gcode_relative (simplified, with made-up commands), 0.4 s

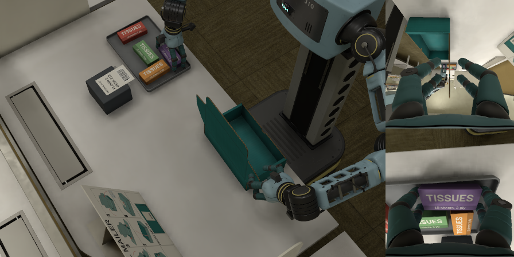R 370 -335 772, 14 -1 -99, 6 100 0, 106, tips 18 -60 131, 19 62 131, -19 60 131, -19 -60 131. L 471 299 966, -5 -70 -71, 100 -6 -2, 30, tips 19 23 131, 19 -23 131, -19 -24 131, -19 23 131. Base. Camera 948 687 2316, -27 -41 -87, -82 57 -2

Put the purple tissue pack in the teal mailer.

T1 G91 G1 X2.5 Y40.2 Z43.9 A0.0 B-0.1 C0.2 S85.6
T1 M100 (thumb) 0.0 11.1 1.9
T1 M100 (index) 0.0 -18.1 3.0
T1 M100 (middle) 0.0 -11.4 2.5
T1 M100 (ring) 0.0 15.7 2.8
T2 G91 G1 X-0.2 Y0.0 Z0.4 A0.0 B0.0 C0.0 S29.8
